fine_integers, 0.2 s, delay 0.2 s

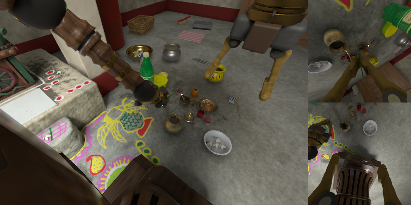R 427 50 369, 0 0 -100, 0 -100 0, 100. L 506 269 107, 65 1 -76, 35 88 32, 0. Camera 144 49 548, 53 42 -74, 61 -79 -1
42716,4964,36882,-31410,-6,43,10000,50553,26928,10675,5932,23700,2371,23

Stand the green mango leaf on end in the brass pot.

42714,4969,36872,-31413,-7,29,10000,53879,21250,8434,1099,23317,-365,0
